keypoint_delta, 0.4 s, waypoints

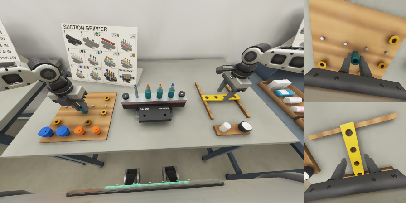R 365 388 352, 0 100 0, -5 0 100, 54. L -328 394 267, 0 100 0, 100 0 5, 25. Base. Head -3 52. Camera 426, 0 79 61, 100 0 0

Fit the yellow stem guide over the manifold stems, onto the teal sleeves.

R500500502497500497498501497 L503486500488500499508500501 B500500500 E500500
